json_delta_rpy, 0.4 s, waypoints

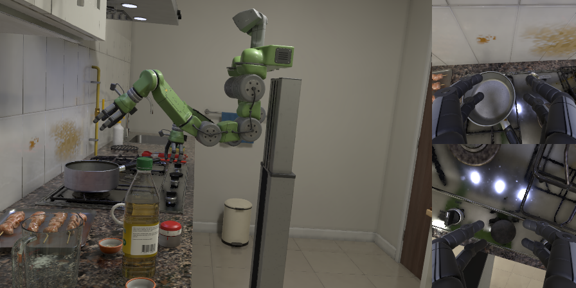R 388 -77 75, 11 4 -99, 34 -94 0, 63, tips 18 -40 140, 18 39 140, -18 39 140, -18 -39 140. L 644 274 274, 70 -6 -71, -9 -100 0, 74, tips 18 45 147, 18 -45 147, -18 -45 147, -18 45 147. Base. Camera 296 1785 441, -6 -99 -14, -100 5 8

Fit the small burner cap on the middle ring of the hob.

{"right": {"position": {"x": -23.9, "y": -6.1, "z": -46.5}, "rotation": {"roll": -2.2, "pitch": 6.7, "yaw": -0.1}, "thumb": {"thumb_x": 0.0, "thumb_y": 0.0, "thumb_z": -0.1}, "index": {"index_x": 0.0, "index_y": 0.6, "index_z": -0.3}, "middle": {"middle_x": 0.0, "middle_y": 0.6, "middle_z": -0.3}, "ring": {"ring_x": 0.0, "ring_y": -0.5, "ring_z": -0.3}}, "left": {"position": {"x": 0.1, "y": 0.2, "z": -0.2}, "rotation": {"roll": 0.0, "pitch": -0.1, "yaw": 0.0}, "thumb": {"thumb_x": 0.0, "thumb_y": -0.1, "thumb_z": 0.0}, "index": {"index_x": 0.0, "index_y": -0.3, "index_z": 0.0}, "middle": {"middle_x": 0.0, "middle_y": -0.3, "middle_z": 0.0}, "ring": {"ring_x": 0.0, "ring_y": 0.3, "ring_z": 0.0}}, "base": {"forward": -0.3, "left": -0.1, "turn_left": 0.0}}
